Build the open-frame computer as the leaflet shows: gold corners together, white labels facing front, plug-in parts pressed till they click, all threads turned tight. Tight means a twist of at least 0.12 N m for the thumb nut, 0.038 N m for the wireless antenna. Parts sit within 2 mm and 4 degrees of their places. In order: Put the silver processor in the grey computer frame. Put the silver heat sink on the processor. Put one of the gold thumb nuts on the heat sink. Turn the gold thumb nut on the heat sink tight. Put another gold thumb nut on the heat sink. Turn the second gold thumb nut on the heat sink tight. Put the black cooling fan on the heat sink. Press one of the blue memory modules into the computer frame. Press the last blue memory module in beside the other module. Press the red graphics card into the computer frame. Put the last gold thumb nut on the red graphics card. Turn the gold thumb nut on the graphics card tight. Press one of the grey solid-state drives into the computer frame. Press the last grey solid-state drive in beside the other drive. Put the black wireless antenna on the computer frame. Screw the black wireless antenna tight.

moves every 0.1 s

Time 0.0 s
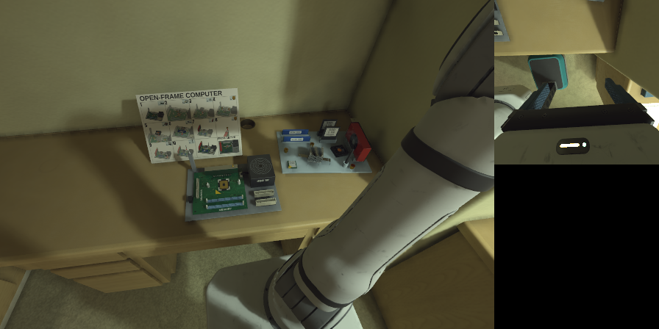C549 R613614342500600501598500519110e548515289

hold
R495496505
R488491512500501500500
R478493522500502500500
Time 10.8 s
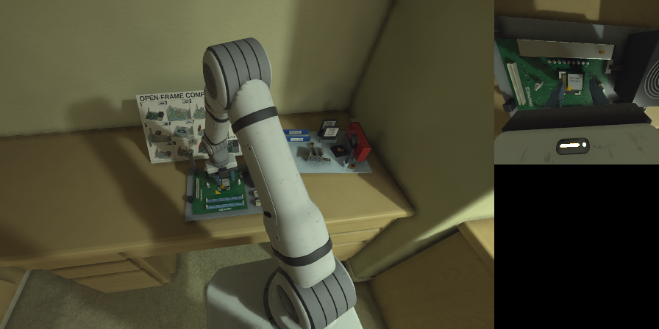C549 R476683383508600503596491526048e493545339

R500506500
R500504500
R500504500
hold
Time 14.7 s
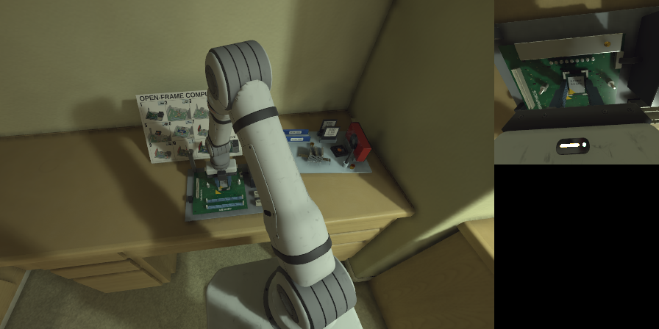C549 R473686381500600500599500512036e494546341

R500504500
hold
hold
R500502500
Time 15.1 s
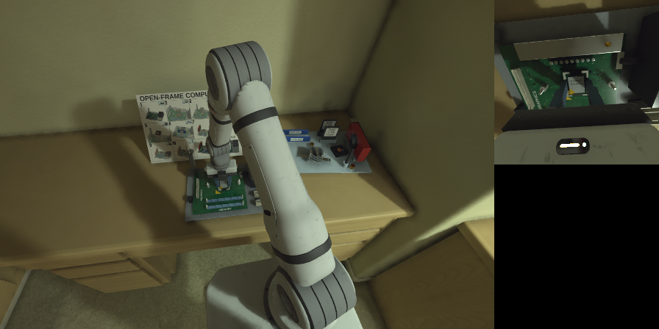C549 R473686381499600500599501512036e494547342

R500500500500500499510
hold
hold
hold
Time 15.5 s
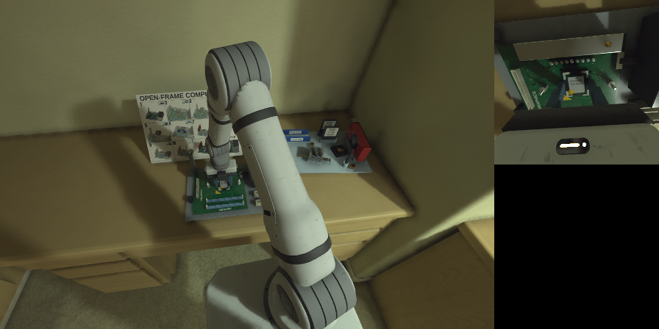C549 R473686381500600500599500512046e494547341

hold
hold
R500489500
R502477500
R510466503501502500500
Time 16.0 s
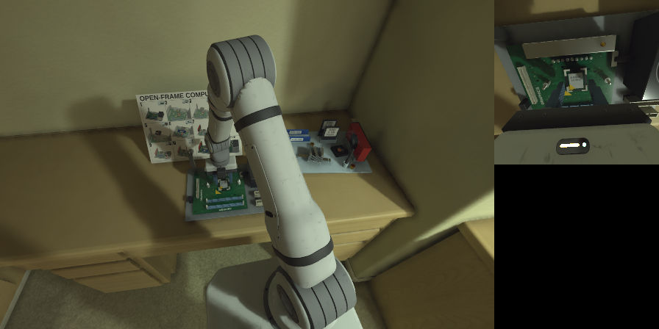C549 R474680381500600500599500512046e495543339

R521461508500503500527
R533464513500504500500
R542472516500505500500
R547480517500505500500
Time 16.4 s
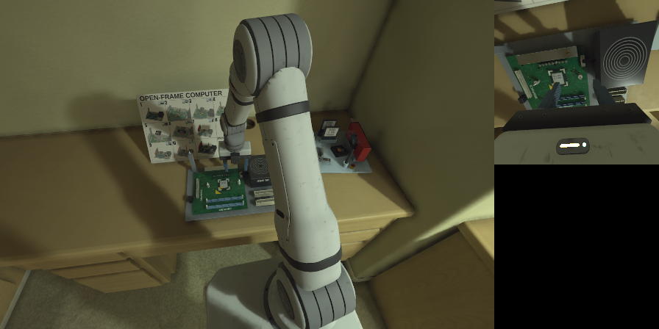C549 R489666387500600501600500506067e506534333

R548485519500504500500
R549489519500504499500
R550491519500505499500
R551494519500505500500
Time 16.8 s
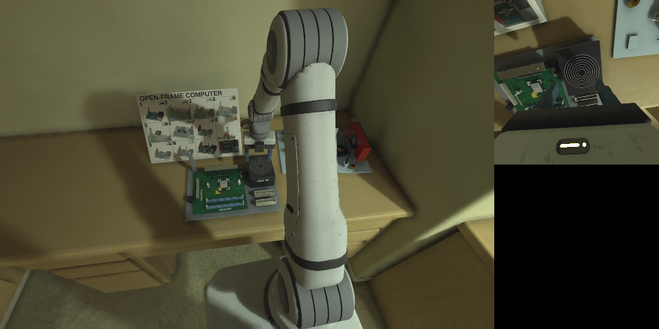C549 R510661395500600501600500499073e518533334

R551495519500505500500
R550498518499505499500
R550499519500504499500
R551501519500504499500
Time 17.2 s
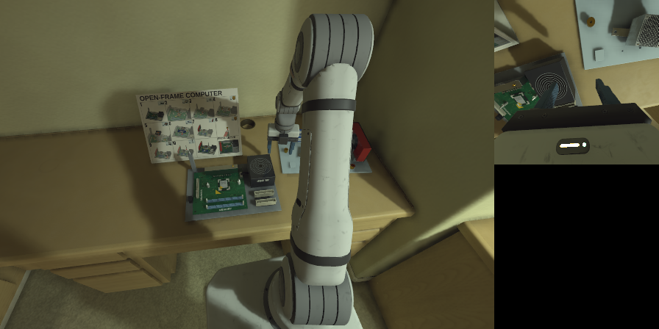C549 R533660404500600500600500492073e530535338

R551502519500505499500
R550504519500505500500
R550506519500505500500
R550509519500505499500
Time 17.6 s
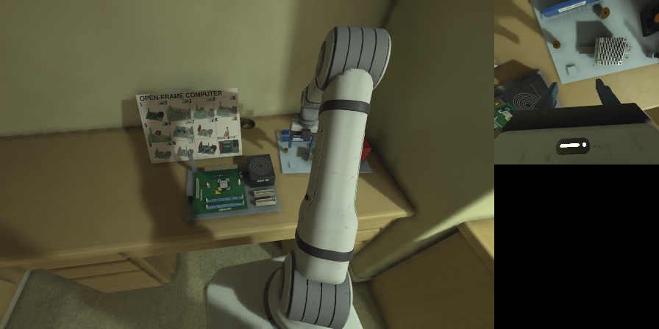C549 R554662412500600500599500485073e541541343

R549511519501505499500
R544514517501505499500
R537517513500504500500
R524518509500503500500
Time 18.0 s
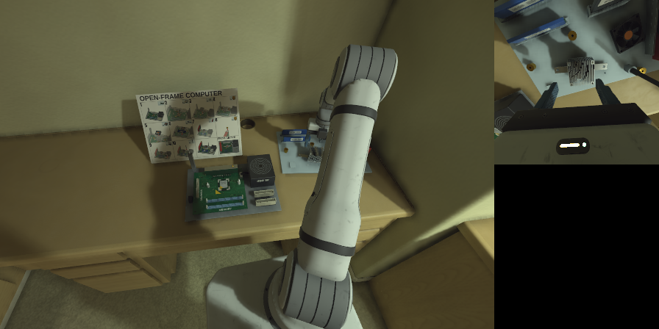C549 R572669419499600500598500478073e551551349

R513516505
R505509502
hold
hold
hold
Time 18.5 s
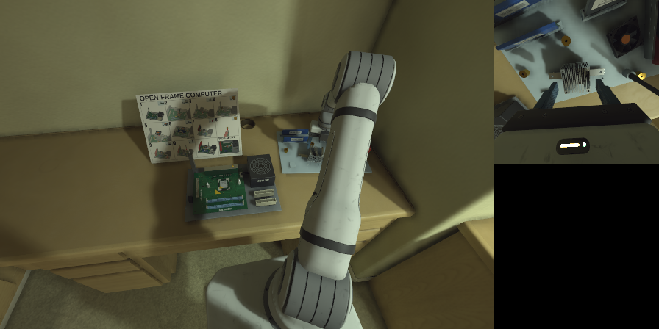C549 R574672420500600500597500477073e554555352

hold
hold
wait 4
R500508501500499500500
R500517501500498500500
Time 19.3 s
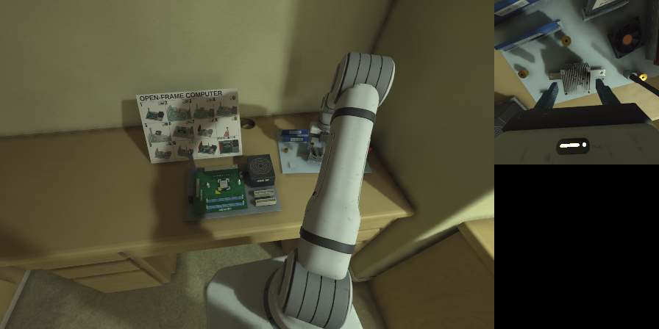C549 R574675420500600500598500478073e554555352

R500521501
R500518500500499500500
R500513500
R500508500
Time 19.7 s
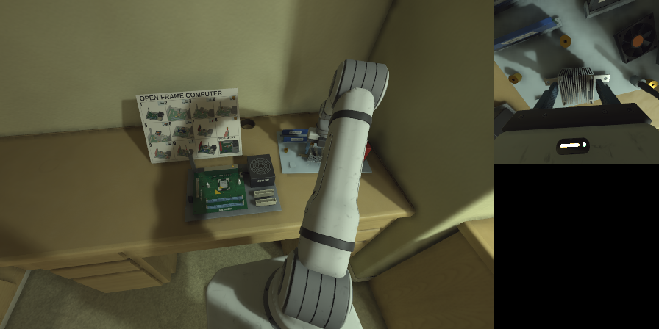C549 R574682420500600500598500480073e554560355

R500504500
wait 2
R500499499500500500460
R500500499500500500460
R500500500500500500460
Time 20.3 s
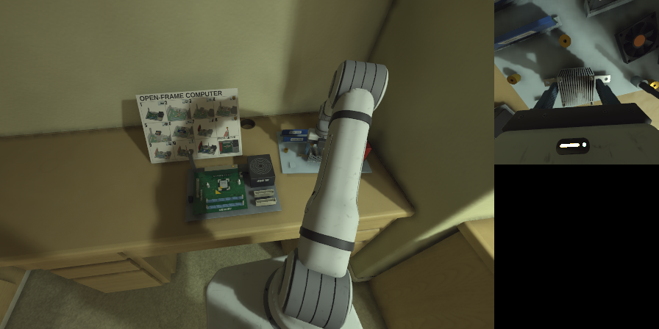C549 R574682420500600500598500480073e555560355

hold
R500499500500500500460
R500500499500500500490
R500500500500500500490
R500500500500500500490
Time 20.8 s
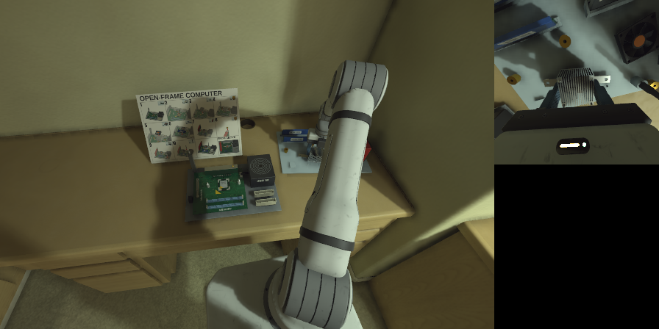C549 R574683420500600500598500480059e555561355

hold
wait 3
R499490499
R496479498
R485469494500499500500
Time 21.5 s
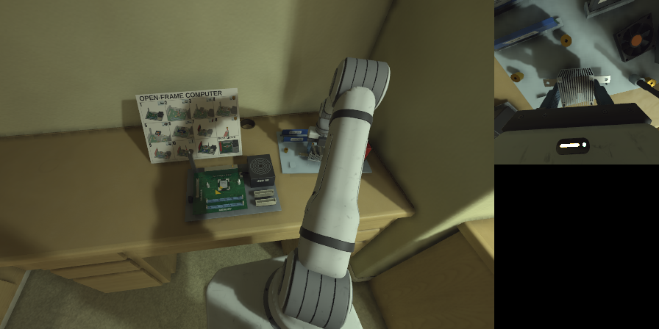C549 R574679420500600500598500480059e554558354

R473465490500497500500
R462469486500495500500
R456475483500495500500
R453481482500496500500
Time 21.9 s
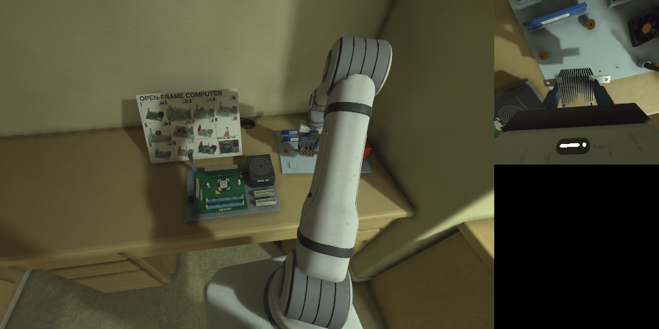C549 R559666414500600500599500485059e544545346

R452484482500496500500
R451487481499495501500
R451489481499495501500
R451491481500496500500
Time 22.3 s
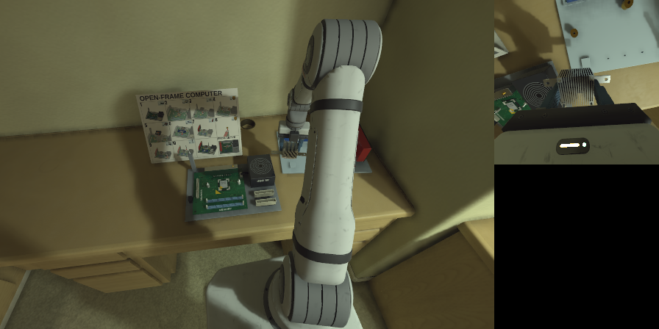C549 R537660406500600500600500492059e533537340

R450493481500496500500
R450495481500496501500
R450496481500496501500
R450498481500496500500
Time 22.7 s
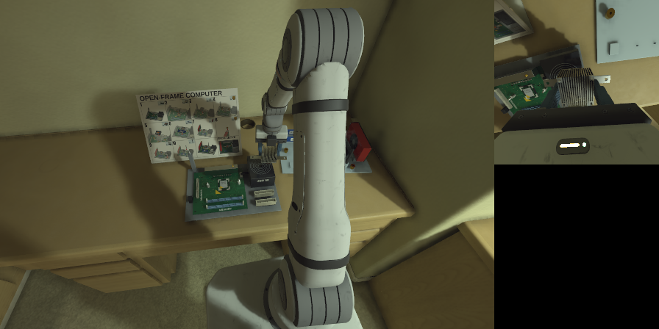C549 R516658397500600500600500498059e522532334

R450500481500495500500
R450502481500495501500
R450505481500496501500
R451508481500496500500
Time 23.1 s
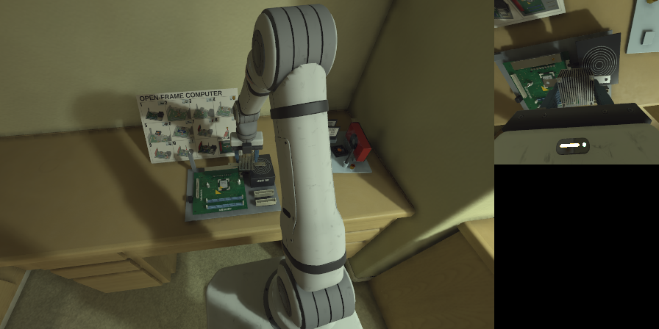C549 R494660389500600501600500505059e512531330

R452512482500495500500
R458518484500495501500
R466522487500496501500
R479522492
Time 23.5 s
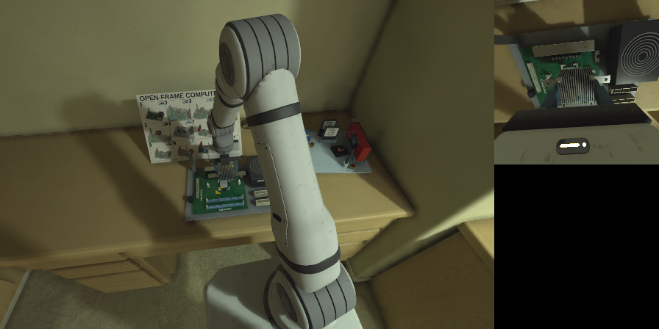C549 R476667382500600501599500511059e501535331

R489518496
R497510499
hold
hold
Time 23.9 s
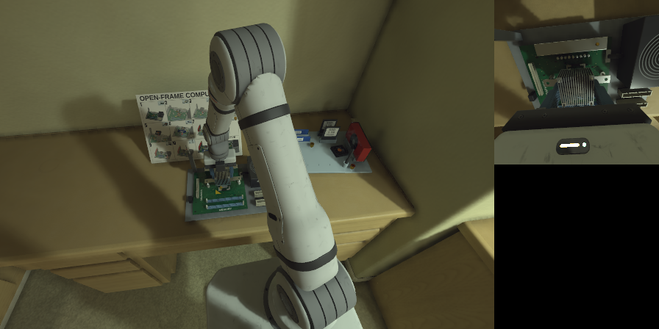C549 R473672381500600501599500512059e498538334

R500499499
hold
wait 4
R500502500500499500500
R500504501
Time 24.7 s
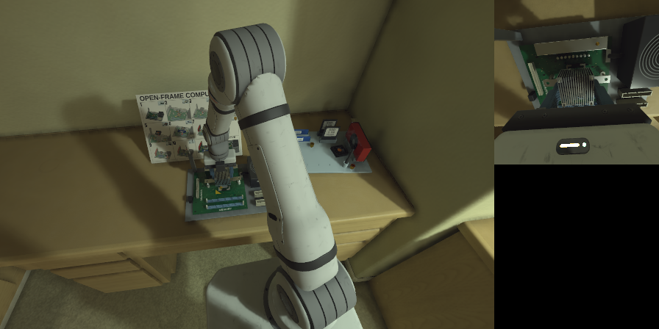C549 R473673381500600501599500512059e498538334

R500505501
R500504500
R500506500
R500509500
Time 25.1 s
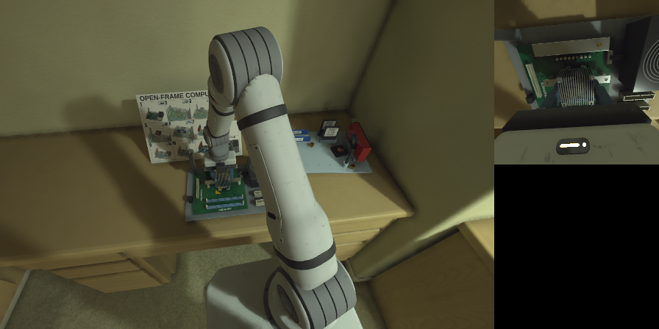C549 R473676381500600501599500513059e497540336

R500509500
R501507499
hold
hold
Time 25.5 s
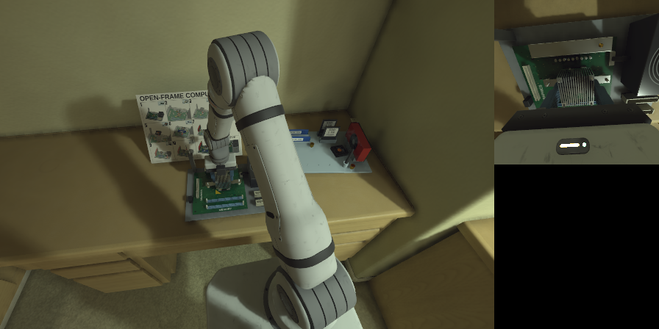C549 R473678381500600501599500513059e496541337

hold
R500501499500500500510
R500500499500500500509
hold
R500499500
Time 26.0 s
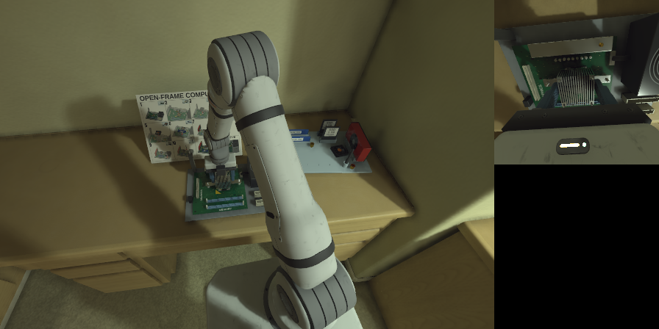C549 R473678381500600501599500513068e496541337

hold
hold
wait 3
R500490500
R501479500
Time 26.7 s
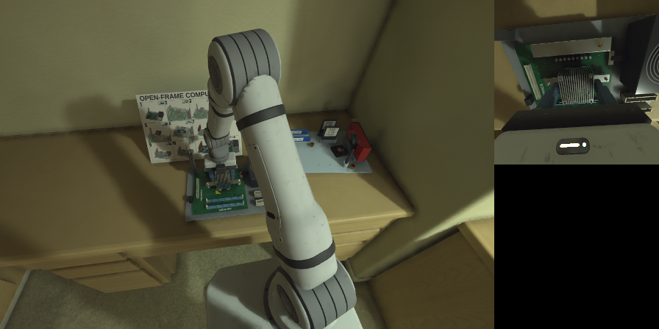C549 R473675381500600501599500513068e497540336

R502468501
R506463504
R518466513499503500500
R531475522499506500464
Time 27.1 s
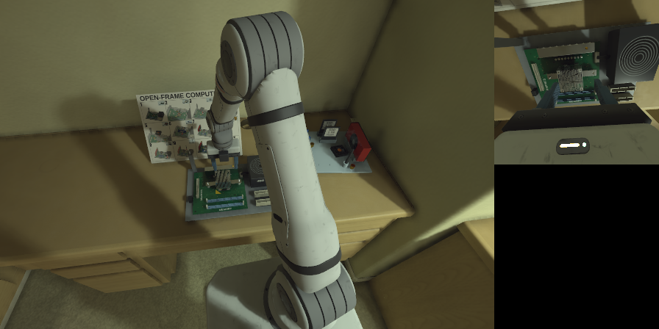C549 R478661385499600500600501510068e503533330

R539486528500507500500
R542494529500507499500
R542500529500506499500
R542503530500506500500
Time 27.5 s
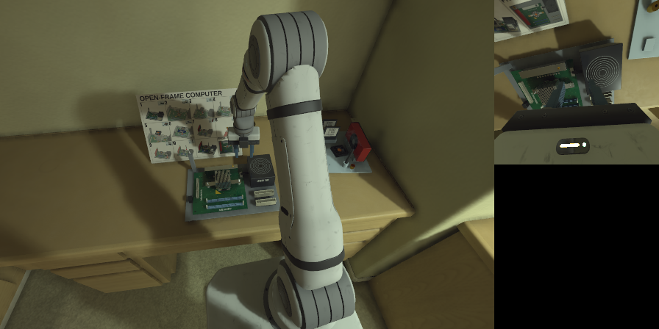C549 R496659398500600500600500500041e512534334

R542506530500506500500
R542508529500506499500
R542510529500506499500
R541512529500506500500
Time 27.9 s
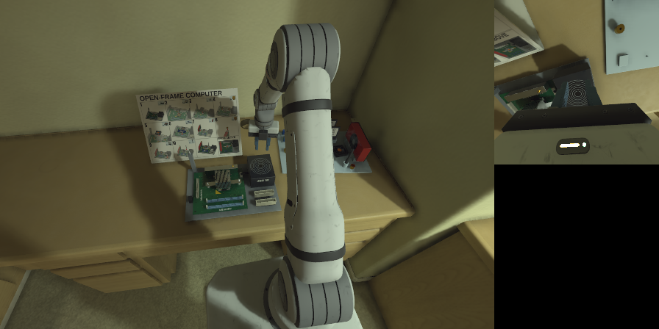C549 R515663411500600500600500491032e521540343

R541513528500506500500
R541515528501506499500
R540517528501506499500
R538520527500506500500
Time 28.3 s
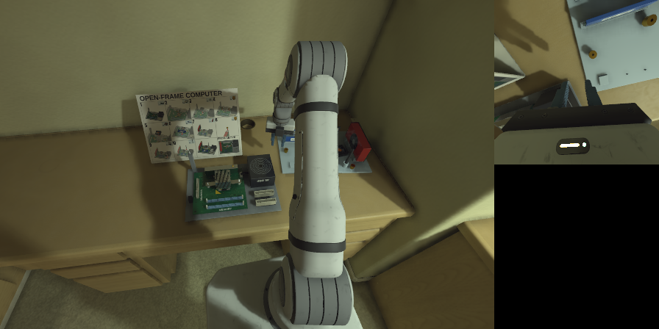C549 R532670423500600500598500482032e530549352

R534522524500506500500
R528522519501505499500
R518519512501503499500
R509515506
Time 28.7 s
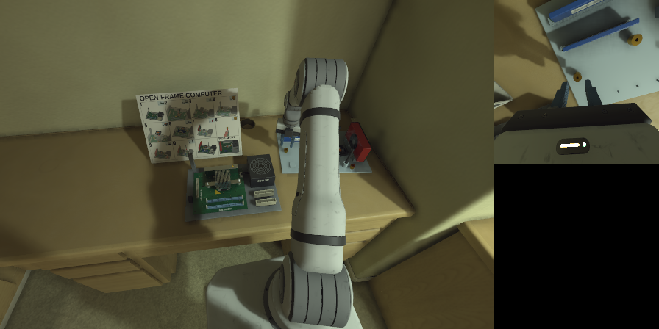C549 R542679430500600500597500476032e536560359

R503509503
R501503501
hold
hold
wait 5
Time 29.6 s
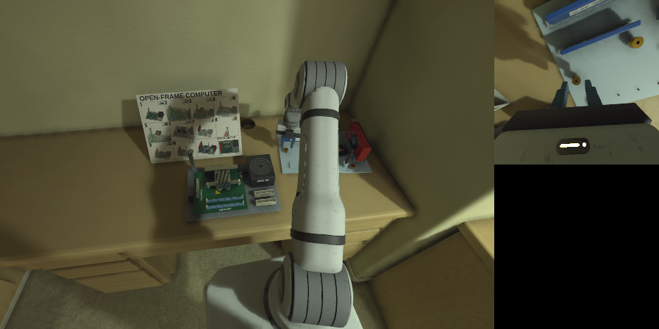C549 R543680431500600500597500476032e537562360

R499507499500501500500
R499514499
R499516499
R500513500
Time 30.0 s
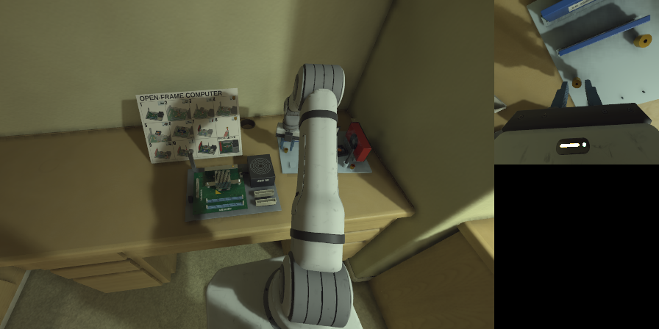C549 R543685431500600500597500475032e537565361

R500510499
R500507500
hold
hold
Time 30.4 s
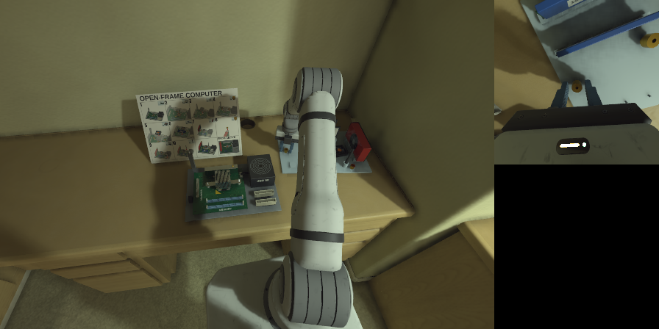C549 R543688431500600500597500475032e537567363

R500500500500500500468
hold
hold
hold
hold
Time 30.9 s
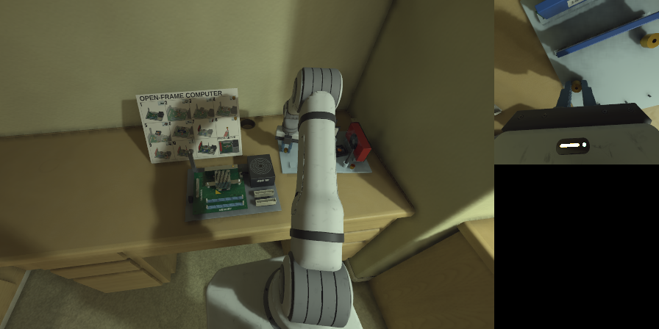C549 R543688431500600500597500475018e537567363

hold
hold
hold
R500490499
R499481499500498500500
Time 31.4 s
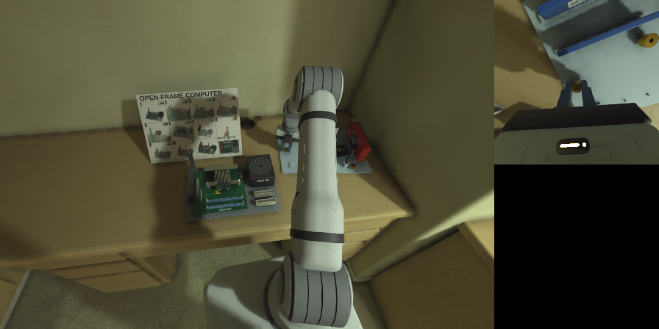C549 R543686430500600500597500475017e537566362

R493473496500490500500
R486472491500480500500
R480473488500472500500
R477476486499467500500
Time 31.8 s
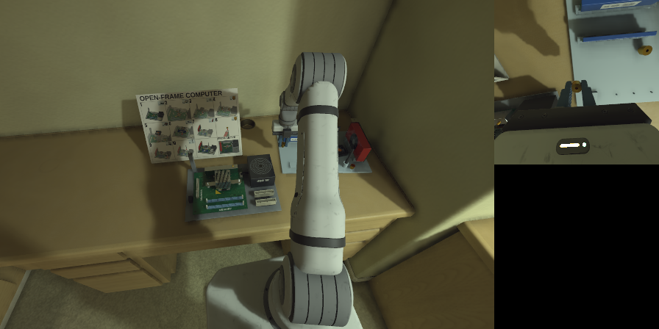C549 R536674427500600500600500508017e534557357

R475479485499466500500
R474482484499466501500
R472484483499465501500
R471485483500465500500
